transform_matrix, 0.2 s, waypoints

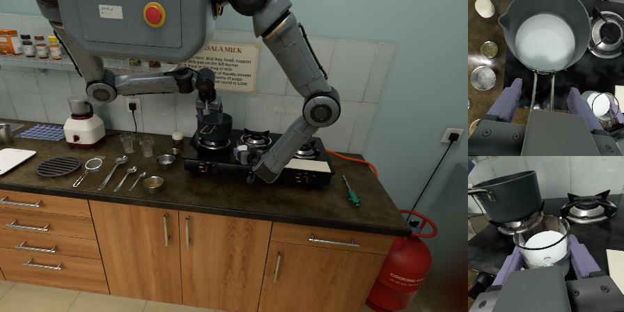R 356 -255 151, 90 37 -21, 38 -92 0, 69. L 389 -98 273, 47 -4 -88, -8 -100 0, 75. Base. Camera -712 -287 693, 88 6 -47, 10 -99 6
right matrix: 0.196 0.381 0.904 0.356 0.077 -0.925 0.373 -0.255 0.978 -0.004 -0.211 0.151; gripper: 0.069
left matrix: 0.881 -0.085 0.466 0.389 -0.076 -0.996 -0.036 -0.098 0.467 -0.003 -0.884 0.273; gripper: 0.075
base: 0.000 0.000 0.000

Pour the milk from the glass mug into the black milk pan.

right matrix: 0.201 0.376 0.904 0.366 0.085 -0.926 0.367 -0.254 0.976 0.003 -0.218 0.181; gripper: 0.059
left matrix: 0.882 -0.081 0.464 0.377 -0.072 -0.997 -0.036 -0.080 0.465 -0.001 -0.885 0.293; gripper: 0.035
